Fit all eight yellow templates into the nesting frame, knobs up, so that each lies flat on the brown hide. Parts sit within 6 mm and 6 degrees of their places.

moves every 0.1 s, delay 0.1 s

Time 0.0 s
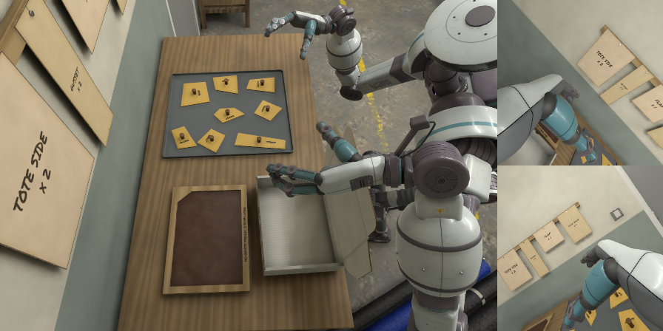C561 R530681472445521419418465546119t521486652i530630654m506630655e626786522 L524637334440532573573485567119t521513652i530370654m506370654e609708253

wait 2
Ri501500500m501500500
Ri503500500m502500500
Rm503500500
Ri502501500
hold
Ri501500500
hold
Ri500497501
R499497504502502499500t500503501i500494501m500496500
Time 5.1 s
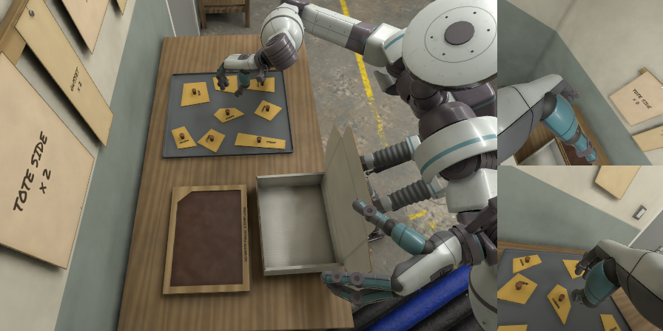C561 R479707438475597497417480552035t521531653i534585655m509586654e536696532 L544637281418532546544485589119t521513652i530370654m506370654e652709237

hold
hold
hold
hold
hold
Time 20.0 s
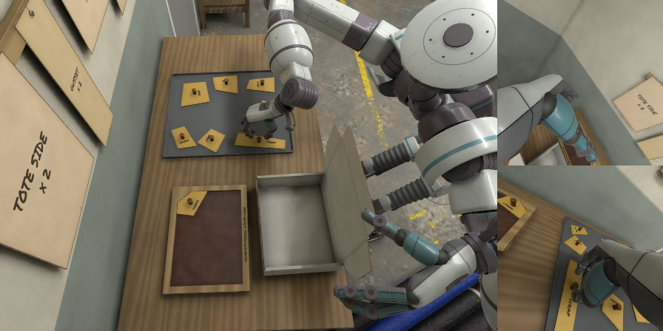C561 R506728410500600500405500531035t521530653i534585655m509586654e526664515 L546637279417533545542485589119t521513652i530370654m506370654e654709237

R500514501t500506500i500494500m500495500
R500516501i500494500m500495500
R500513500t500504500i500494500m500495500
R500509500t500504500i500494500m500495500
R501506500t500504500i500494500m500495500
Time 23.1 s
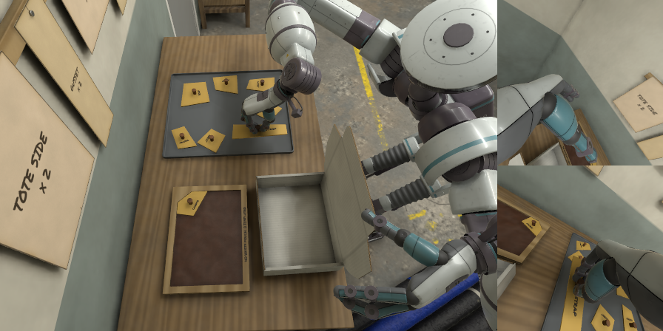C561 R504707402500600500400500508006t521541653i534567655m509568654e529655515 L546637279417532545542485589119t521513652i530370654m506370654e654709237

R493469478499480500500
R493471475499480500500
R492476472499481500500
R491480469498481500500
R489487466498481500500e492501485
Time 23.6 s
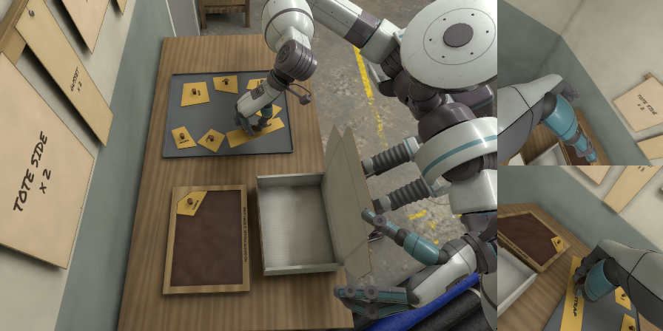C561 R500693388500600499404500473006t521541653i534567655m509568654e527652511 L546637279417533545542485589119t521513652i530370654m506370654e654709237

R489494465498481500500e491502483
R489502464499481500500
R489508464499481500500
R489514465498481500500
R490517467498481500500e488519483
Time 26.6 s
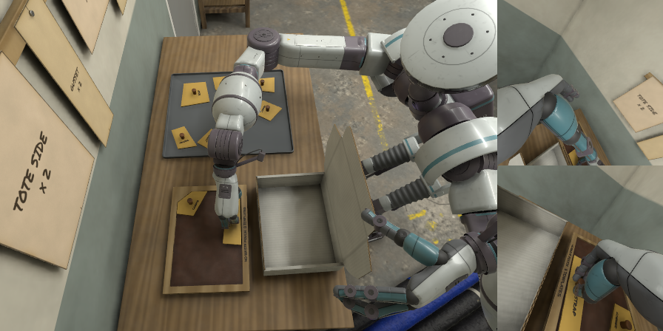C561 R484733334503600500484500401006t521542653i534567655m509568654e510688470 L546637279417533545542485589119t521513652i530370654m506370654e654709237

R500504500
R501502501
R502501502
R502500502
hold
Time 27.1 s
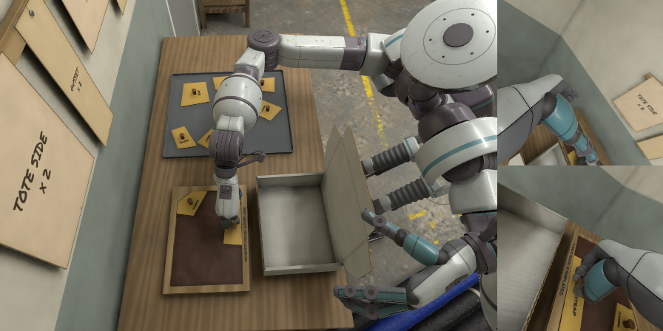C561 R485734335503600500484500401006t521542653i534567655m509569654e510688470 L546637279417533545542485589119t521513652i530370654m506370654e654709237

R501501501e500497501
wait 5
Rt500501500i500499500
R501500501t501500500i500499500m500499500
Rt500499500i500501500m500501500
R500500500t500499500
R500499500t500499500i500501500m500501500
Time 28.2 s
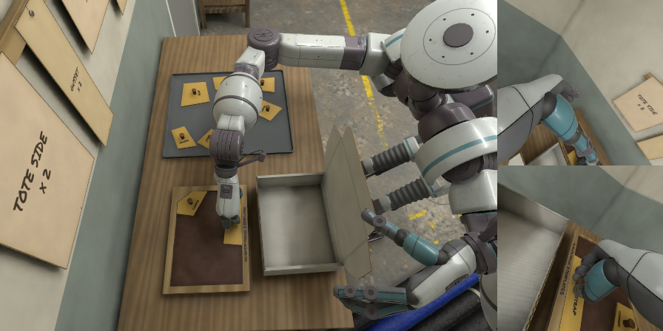C561 R485734335503600500484500401008t521541653i534568655m509570654e510688471 L546637279417533545542485589119t521513652i530370654m506370654e654709237

R500498500t500498500i500501500m500502500
Rt500495500i500506500m500506500
R500499500t500492500i500512499m500513500
Rt500489500i499516499m500513500
Ri500512500
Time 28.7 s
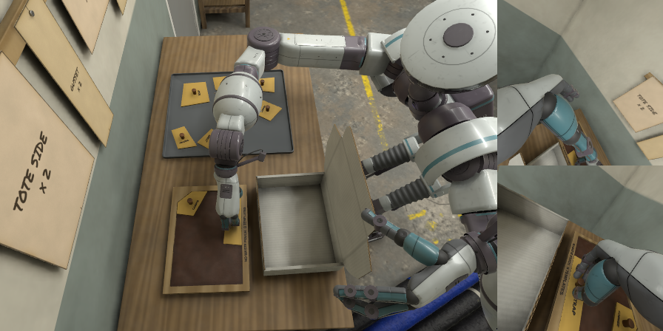C561 R485733335503600500484500401032t521531653i534583654m509584654e510687471 L546637279417533545542485589119t521513652i530370654m506370654e654709237

Rt500496500i500506500
Rt500500501
Rt500502500
hold
R500499500t500501500
R500491500
R500480501
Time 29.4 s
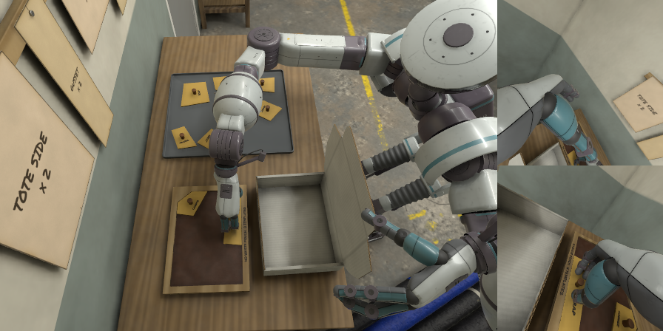C561 R485733335503600500484500401035t521530653i534586654m509585655e510687471 L546637279417533545542485589119t521513652i530370654m506370654e654709237

R500467505499500503500e501482506
R501458512498500506500e503476516
R501458525496500512500e506477532
R500467539495500516500e510484548
R499478550495500517500e515491561
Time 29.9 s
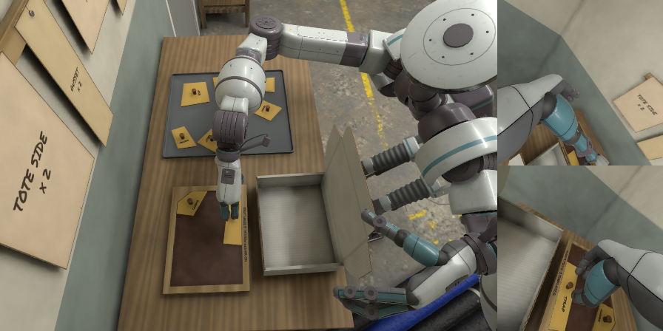C561 R485715342490599496485494401035t521530653i534586654m509586655e513677483 L546637279417532545542485589119t521513652i530370654m506370654e654709237

R498484554494500517500e519498565
R498491556495500516500e523503566
R498496557496500514500e526507563
R497497557496500512500e529509559
R497500558497501509500e532512558
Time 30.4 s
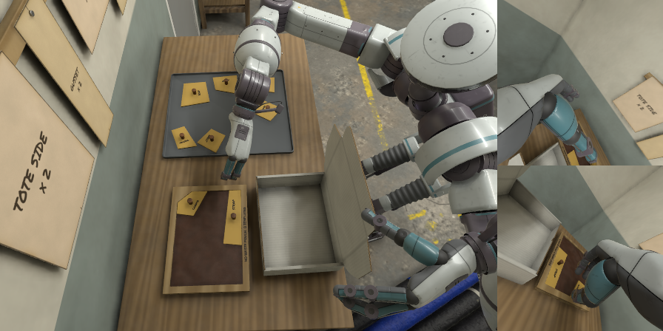C561 R483708370462591486488481403035t521530653i534586654m509586655e525679517 L546637279417532545542485589119t521513652i530370654m506370654e654709237

R496500558498501506500e534507553
R496501557499500504500
R495501556500500502500
R495500557
R495500557e538502538
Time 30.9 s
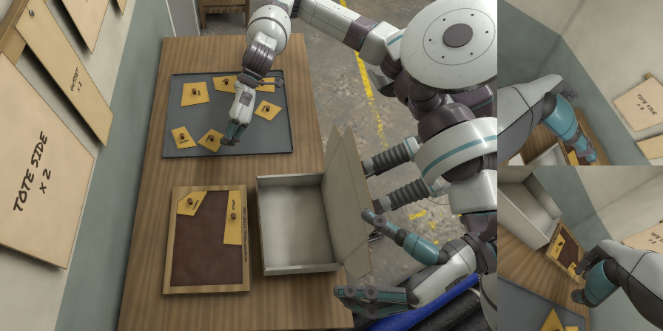C561 R481708400453587484490476403035t521530653i534586654m509586655e544683542 L546637279417532545542485589119t521513652i530370654m506370654e654709237

R495500557e539499535
R495500557
R495500556
R494500556501501497500
R494500556502501494500
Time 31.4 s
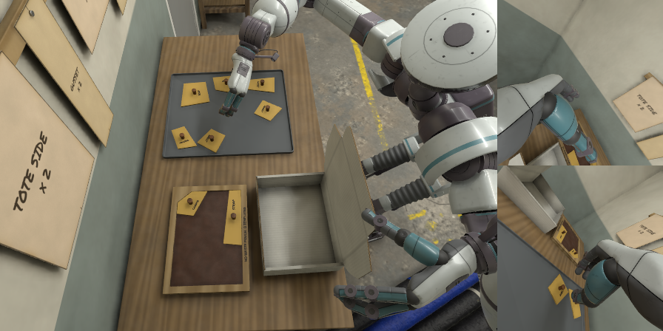C561 R478708430454587484489476403035t521530653i534586654m509586655e564685559 L546637279417532545542485589119t521513652i530370654m506370654e654709237

R494500556503500492500
R494502556504500489500e519497511
R493505556505500486500e511496506
R492507555506500484500e504497502
R491513552507500482500
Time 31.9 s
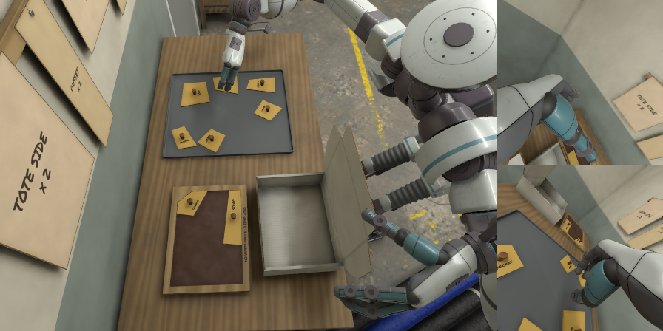C561 R476709460470595489486484402035t521530653i534586654m509586655e574685565 L546637279417532545542485589119t521513652i530370654m506370654e654709237

R491518549507500482500
R493529541507501483500
R494536532506501485500
R496536519504500490500
R498530508
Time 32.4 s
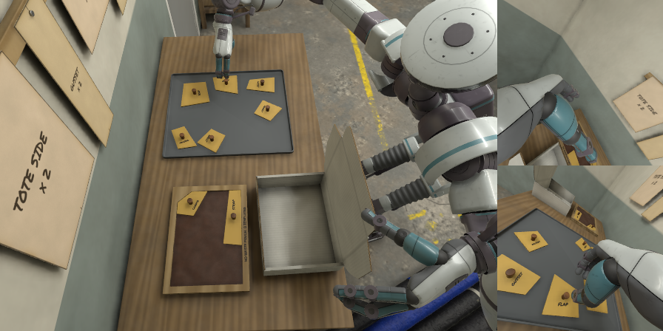C561 R474723482498600498483498402035t521530653i534586654m509586655e571687563 L546637279417533545542485589119t521513652i530370654m506370654e654709237

R500517502e500501500
R500506500e500498500
Re500498500
hold
R500500500
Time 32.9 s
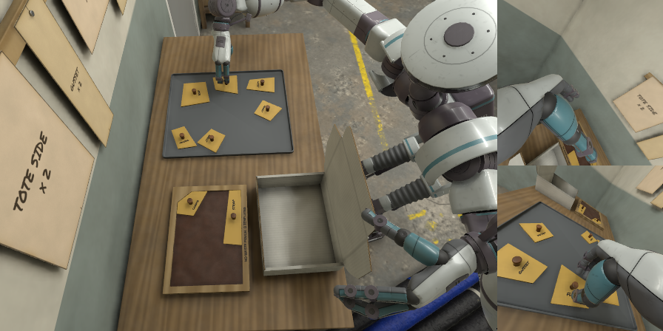C561 R473729483499600499483499401035t521530653i534586654m509586655e571687563 L546637279417533545542485589119t521513652i530370654m506370654e654709237

hold
hold
hold
R500507499t500504500i500498501m500496500
R500514499t500505500i500496501m500495500
R500516500t500505500i500495500m500495500
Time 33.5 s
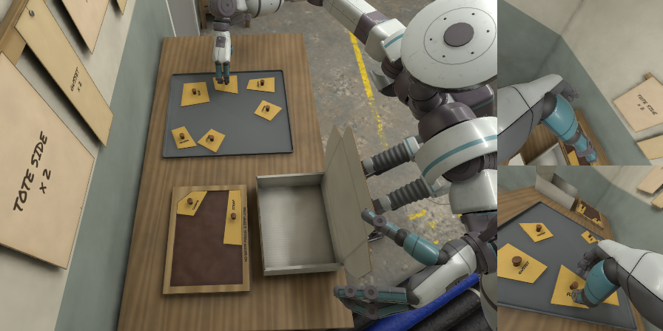C561 R474732483499600500483500401030t521533653i534584655m509582655e571688563 L546637279417533545542485589119t521513652i530370654m506370654e654709237

R500513500t500505500i500493500m500495500
R500509500t500505500i500494500m500495500
R500506500t500504500i500494500m500495500
R500503500t500505500i500493500m500495500
Rt500505500i500494500m500495500
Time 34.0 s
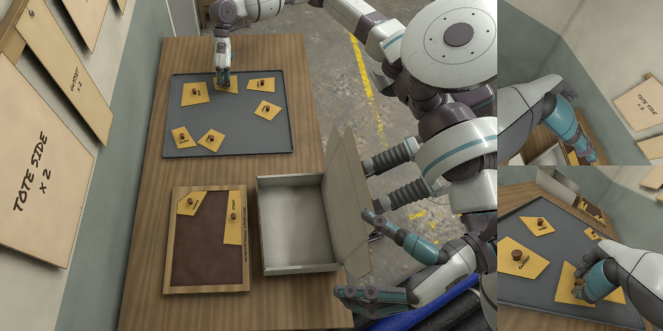C561 R473736483499600500483499401016t521540653i534576655m509575655e571689563 L546637279417533545542485589119t521513652i530370654m506370654e654709237

Rt500505500i500493500m500495500
Rt500505500i500493500m500495500
Rt500501499i500497499m500499499
Rt500504498i499497498m500499498
Rm500499499
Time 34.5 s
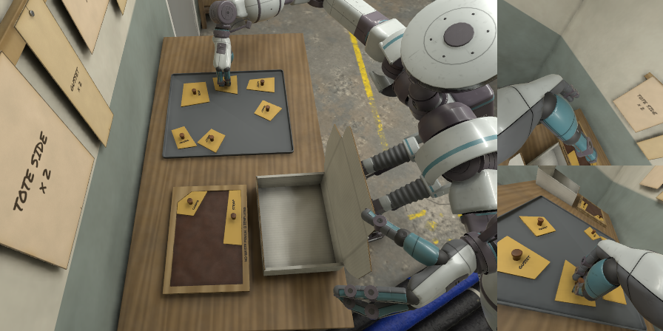C561 R474736483499600500483500401007t521543654i534569655m509571655e571689563 L546637279417533545542485589119t521513652i530370654m506370654e654709237

Ri499498499
R500495500
R500488500
R500477500
R500470500
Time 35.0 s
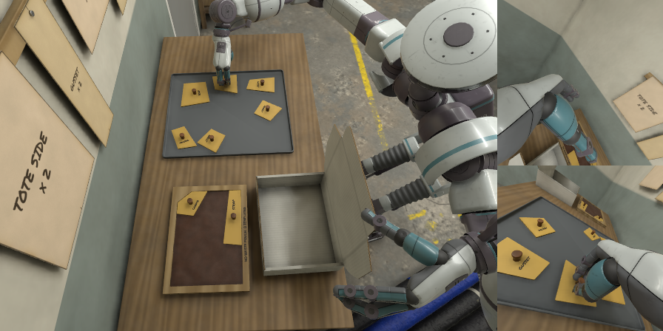C561 R474733483499600500483500401006t521544653i534569655m509571654e571688563 L546637279417533545542485589119t521513652i530370654m506370654e654709237

R500470500e496491498
R500477499
R500487500
hold
hold
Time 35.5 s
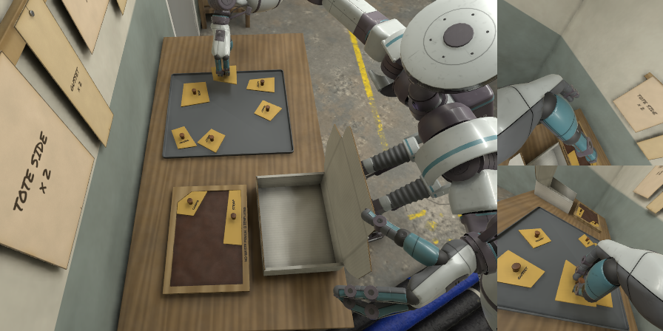C561 R474722483499600500483499401006t521544653i534569655m509571654e570686563 L546637279417532545542485589119t521513652i530370654m506370654e654709237

hold
hold
R499499486500502499500
R499499472500506499500
R498499460501511500500
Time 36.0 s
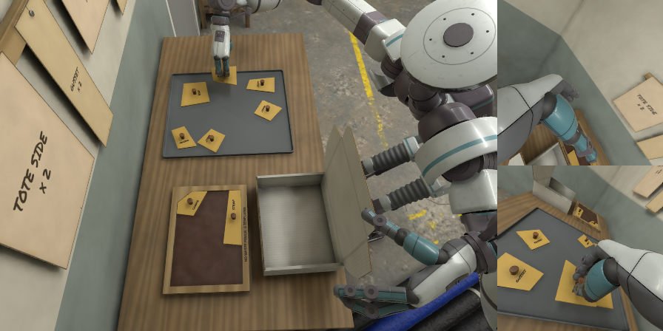C561 R473721478500600499479500402006t521544653i534569655m509571654e568686561 L546637280417533545542485589119t521513652i530370654m506370654e654709237

R499499455501515500500
R499498452500518500500e486495491
R499499451499519500500e485493490
R499499451499519500500e483493488
R499499450500519500500
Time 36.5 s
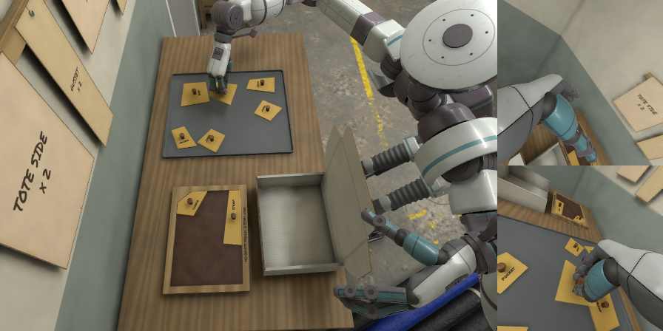C561 R472721451501600500447501415006t521544653i534569655m509571654e560683556 L546637279417533545542485589119t521513652i530370654m506370654e654708236

R498498450500519501500
R498499450500519501500
R498499451499519501500e473491476
R499499451500519500500e471490473
R499499451500519500500t501503499e468490467
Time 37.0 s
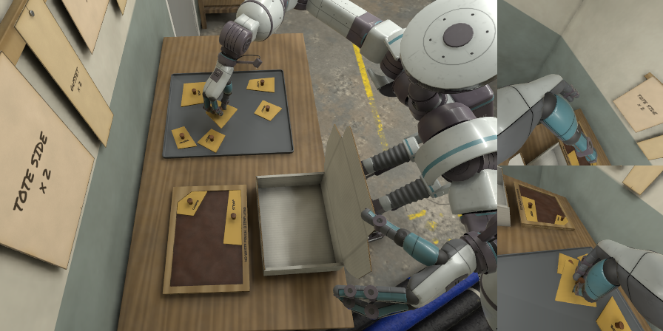C561 R471720428501600500424501435006t521544653i534569655m509571654e546679544 L546637280417533545542485589119t521513652i530370654m506370654e654709237

R499500450500519500500e467490463
R499500450500519501500e467491460
R499499450500519501500e467489455
R499500451500519500500
R498497450500519500500
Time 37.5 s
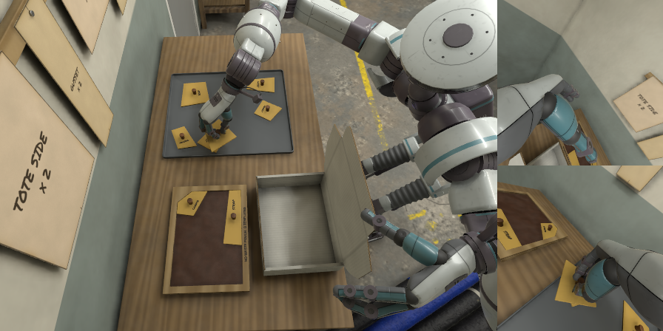C561 R470719402501600499406501465006t521544653i534569655m509570654e529674522 L546637279417533545542485589119t521513652i530370654m506370654e654708237

R499500451501518500500
R499500450501518501500e474488442
R498500451500519501500e477489439
R499499450500519500500e480491438
R499499451500519500500e483493435
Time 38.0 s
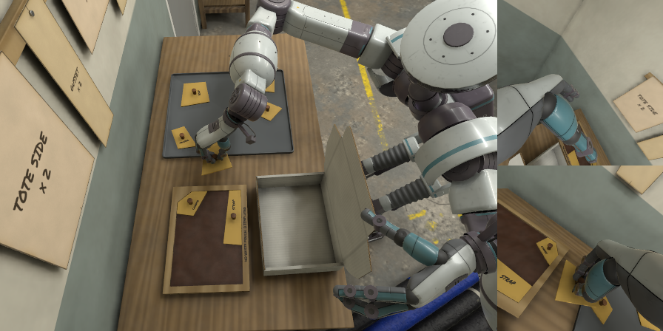C561 R469719376501600498400501498006t521544653i534569655m509570654e515670491 L546637279417533545542485589119t521513652i530370654m506370654e654708237

R499500451501518500500e487492434
R499501451501518500500e491494434
R499503451500518500500e494498434 Le502501500
R499512453500515501500e497504440
R499520459501510501500
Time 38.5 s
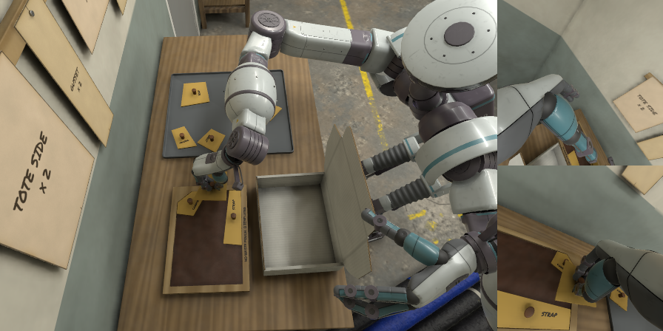C561 R468722348500600498405501532006t521544653i534569655m509570654e511669457 L546637279417533545542485589119t521513652i530370654m506370654e655708237

R499523474500505501500
R500525491
R500516501
R500506502
R500500500500500500500
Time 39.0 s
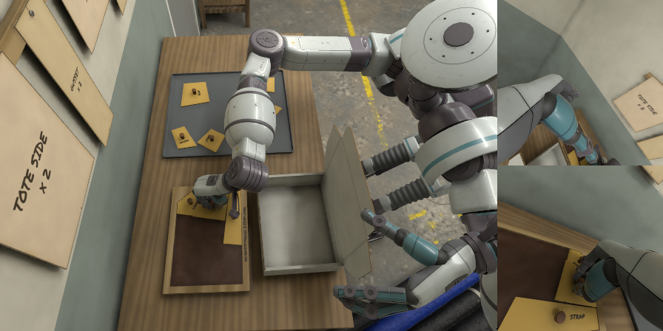C561 R468730344500600498406501534006t521544653i534569655m509570654e511674449 L546637280417533545542485589119t521513652i530370654m506370654e655708237

hold
hold
hold
hold
hold
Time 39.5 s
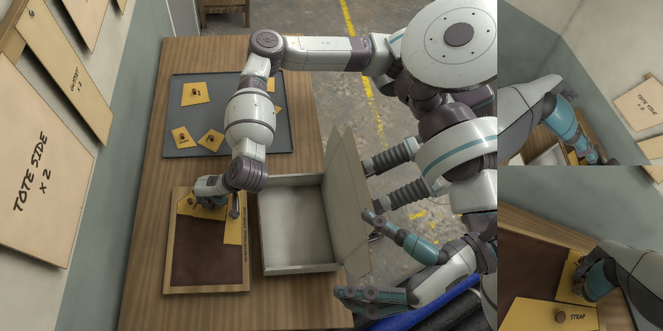C561 R468730344500600498406501535006t521544653i534569655m509570654e511674449 L546637279417533545542485589119t521513652i530370654m506370654e655708237

R499500501500499500500
R499501502501498501500
R499503502
R500504500
R500505500
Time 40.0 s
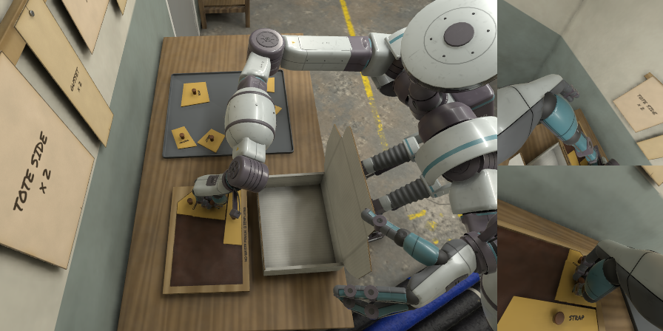C561 R468731344499600499406500533006t521544653i534569655m509570654e511674450 L546637279417533545542485589119t521513652i530370654m506370654e655708237

R500505500
R500504501
R500502502
R501501503
R501501504
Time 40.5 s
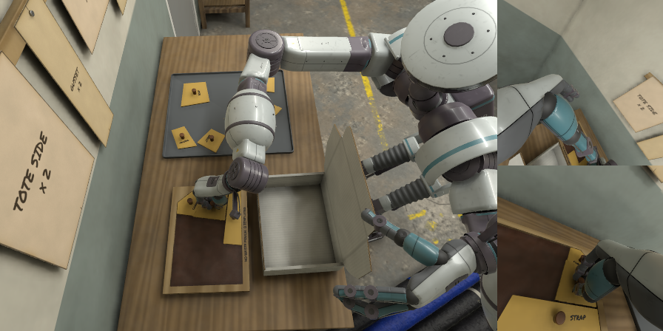C561 R468733345499600499406500533006t521544653i534569655m509570654e510675450 L546637279417533545542485589119t521513652i530370654m506370654e655708237

Re500497503
R500501501
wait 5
R500500500t500502500i500499500
Rt501500500i500499500m500499500
Rt500499500i500501500m500501500
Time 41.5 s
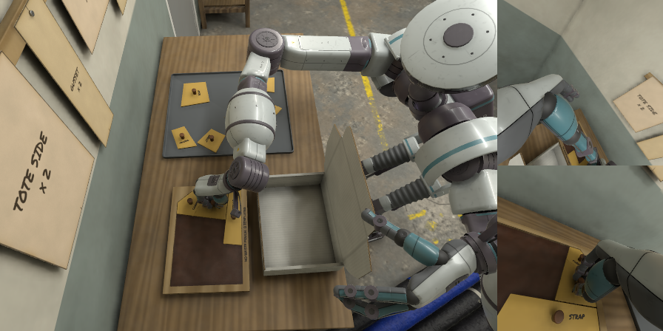C561 R468733346499600499406499533007t522543653i534569655m509570654e510675451 L546637279417533545542485589119t521513652i530370654m506370654e655708237

R500499501
Rt500499500i500502500m500502500
R500498500t500499500i500502500m500502500
R500498500t500495500i500506500m500505500
Rt500492500i500512500m500509500
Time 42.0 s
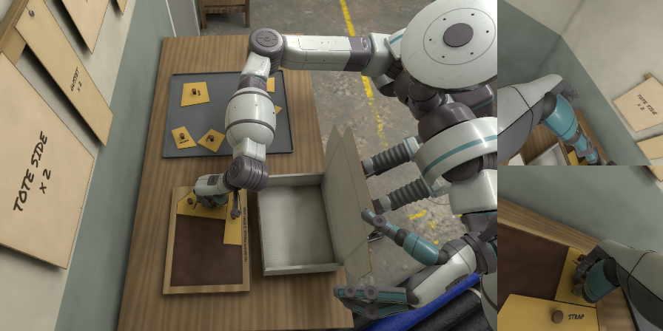C561 R468732346499600499406500533015t522539653i534574655m509575654e510674451 L546637279417533545542485589119t521513652i530370654m506370654e655708237

Rt500489500i500513500m500511500
Rm500509500
Rt500496500
hold
hold
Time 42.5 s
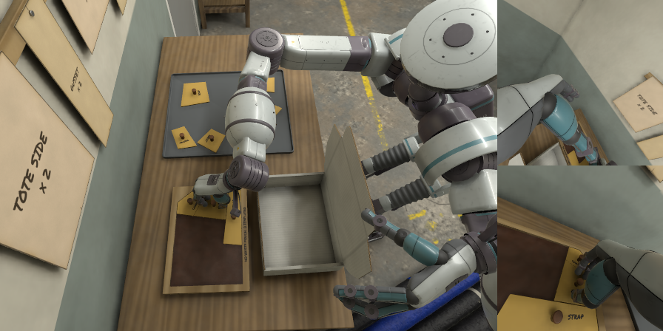C561 R468732346499600499406500533036t521530653i534586655m509585654e510674451 L546637279417533545542485589119t521513652i530370654m506370654e655708237

hold
R500491500
R500481501
R500468505499499503500e502482508
R499461511498499507500e503476517
R498462521497498513500
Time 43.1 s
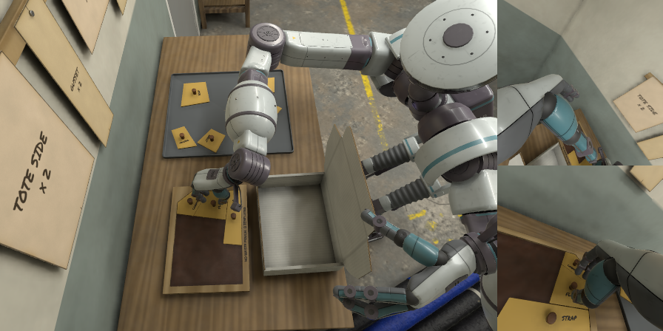C561 R468721348494600497405496532036t521530653i534586655m509585654e511668455 L546637279417532545542485589119t521513652i530370654m506370654e655708236

R497470531496497516500
R494479540495497518500
R492485546495497518500e507494557
R491491551496497517500e510497560
R491493554497497515500e513500560
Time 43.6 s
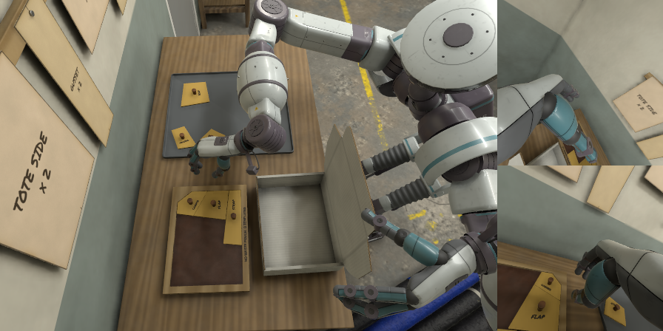C561 R463709368464593489409469528036t521530653i534586655m509586654e514663481 L546637279417532545542485589119t521513652i530370654m506370654e655709237

R490497555499497512500e515506560
R489498555500497509500e518507559
R489500555500497506500e521508557
R488500555501497503500e525504557
R488501554502496501500e527504552
